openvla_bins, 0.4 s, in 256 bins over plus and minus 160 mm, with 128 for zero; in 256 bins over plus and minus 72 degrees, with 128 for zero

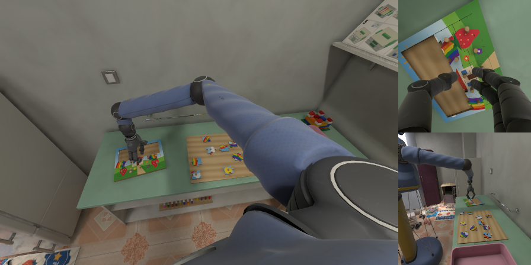R -387 151 1008, -1 69 72, -18 71 -68, 28, tips 0 -26 176, 15 25 178, -15 24 178. Base. Head -31 45. Camera 902, 0 -70 -71

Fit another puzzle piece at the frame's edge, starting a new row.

219 116 141 128 106 105 53 128 128 128 128 128 128 128 128 128 128 128 128 128 128
